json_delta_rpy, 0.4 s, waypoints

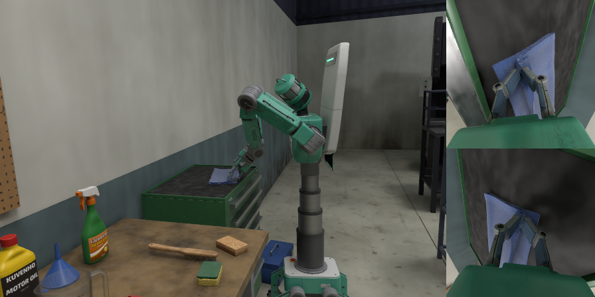R 453 -145 82, 67 2 -75, -75 -1 -67, 4. L 447 123 79, 66 1 -75, 75 2 66, 4. Base. Camera 213 2010 594, 14 -97 -17, -99 -13 -5

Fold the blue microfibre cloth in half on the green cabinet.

{"right": {"position": {"x": 6.8, "y": 0.3, "z": 6.1}, "rotation": {"roll": -0.4, "pitch": -0.2, "yaw": 0.0}, "grip": 0.22}, "left": {"position": {"x": 7.3, "y": 0.5, "z": 6.0}, "rotation": {"roll": 0.3, "pitch": -0.4, "yaw": 0.0}, "grip": 0.22}, "base": {"forward": -0.1, "left": -0.1, "turn_left": 0.0}}
